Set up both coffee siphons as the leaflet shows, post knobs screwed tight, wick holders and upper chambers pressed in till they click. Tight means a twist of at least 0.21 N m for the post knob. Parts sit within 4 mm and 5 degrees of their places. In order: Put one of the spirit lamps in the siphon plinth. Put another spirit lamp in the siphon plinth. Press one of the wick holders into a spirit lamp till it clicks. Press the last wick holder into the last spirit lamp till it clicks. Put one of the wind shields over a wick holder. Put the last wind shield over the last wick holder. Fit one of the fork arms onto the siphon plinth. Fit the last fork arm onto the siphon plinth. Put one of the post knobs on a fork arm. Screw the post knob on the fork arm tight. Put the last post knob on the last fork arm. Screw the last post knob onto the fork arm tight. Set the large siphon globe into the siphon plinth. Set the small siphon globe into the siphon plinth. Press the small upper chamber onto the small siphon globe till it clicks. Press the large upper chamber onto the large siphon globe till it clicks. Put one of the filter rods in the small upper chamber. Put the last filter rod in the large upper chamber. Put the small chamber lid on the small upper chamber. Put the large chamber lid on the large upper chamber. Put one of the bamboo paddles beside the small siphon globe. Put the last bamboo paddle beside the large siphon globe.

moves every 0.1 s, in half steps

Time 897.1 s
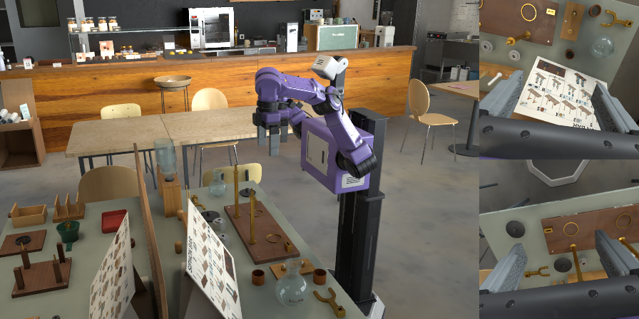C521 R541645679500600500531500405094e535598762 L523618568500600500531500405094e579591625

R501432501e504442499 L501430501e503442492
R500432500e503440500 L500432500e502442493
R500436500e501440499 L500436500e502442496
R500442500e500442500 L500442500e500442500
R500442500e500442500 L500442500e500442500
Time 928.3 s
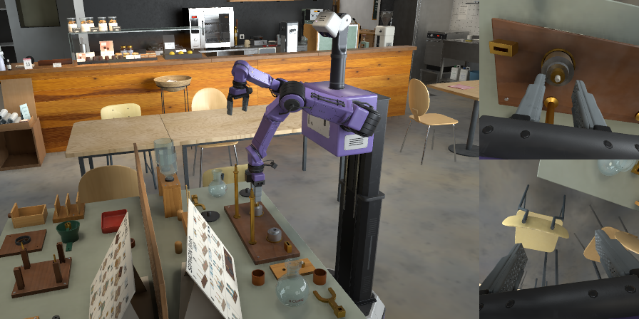C521 R495638764489599511429500429094e554618813 L516707661499600500529500404038e548588622

L530430427e540434432
L544464398e540452420
L551492377
L556504367500498497500
L557508366
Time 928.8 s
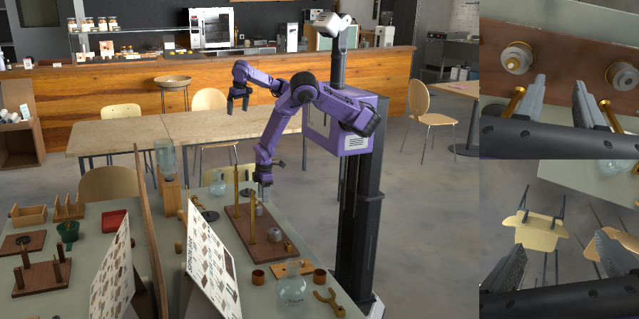C521 R495638764489599511429500429094e554618813 L524701641500600500529500404038e556577608

L558512364e546484418
L558514364e549490415
L557516366e552496415
L557518366e556500416
L557520366e559504419
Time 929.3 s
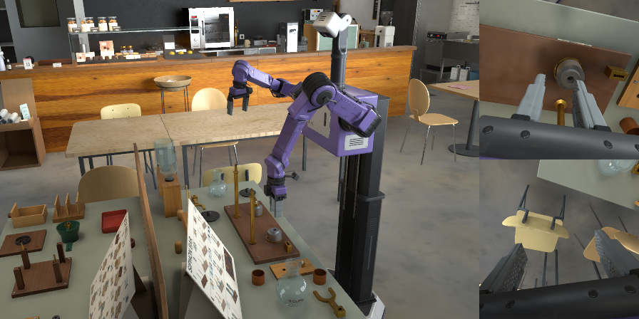C521 R495638764489599510429500429094e554618813 L535704614500600501529500404038e566575591

L557522366e564510420
L557522366e568514421
L557526366e573520423
L557528366e577524424
L556528367e581530428
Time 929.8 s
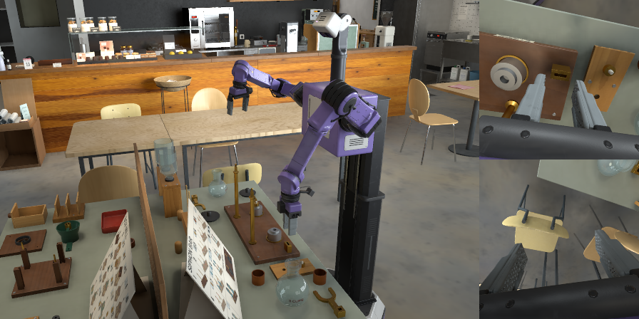C521 R495638764489599510429500429094e554618813 L546708588500600501529501404038e580578575

L556528370e584534434
L550524384e578532445
L542520402e566530456
L528514434
hold
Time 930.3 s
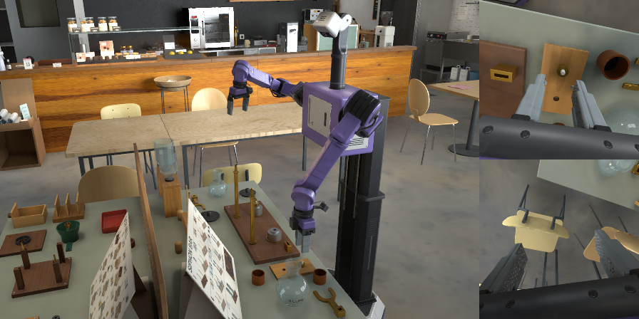C521 R495638764489599511429500429094e554618813 L555713568500600501529501404038e595584564

hold
hold
hold
hold
L499526499
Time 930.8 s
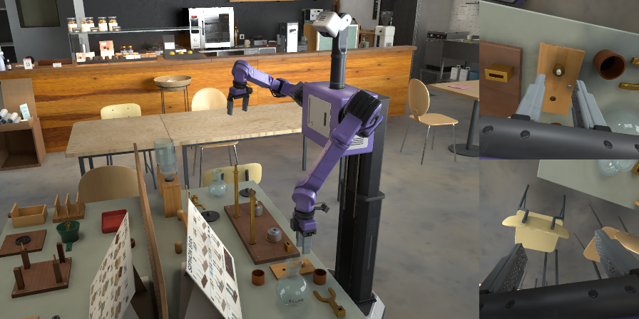C521 R495638764489599511429500429094e554618813 L555713567500600500529500404038e595585564

L496550498
L496572498
L496576501e456554498
L497568500500500503500e463550499
L500556500e470542501
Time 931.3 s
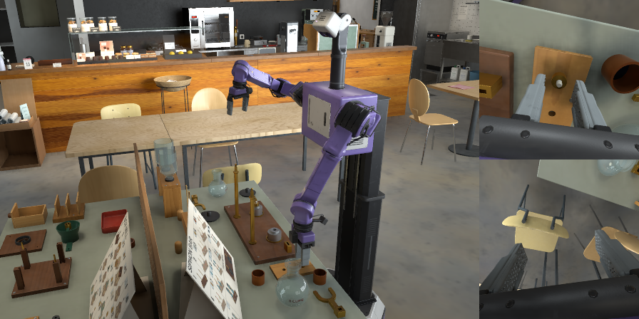C521 R494638764489599511429500429094e554618813 L554726567500600500529500404038e588593563

L500536500e482528501
hold
hold
L500502500
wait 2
L500500500500500500462
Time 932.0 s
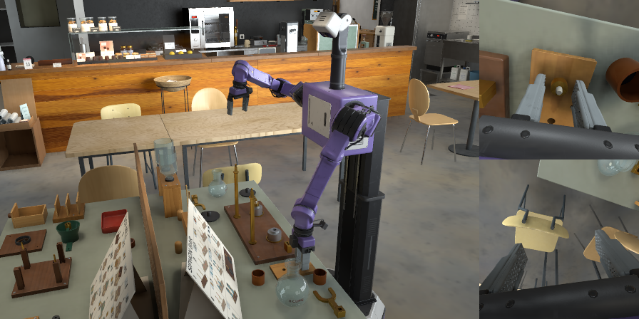C521 R495638764489599511429500429094e554618813 L554729567499600500529500404038e586597563

hold
hold
hold
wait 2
L501484499
L501468501
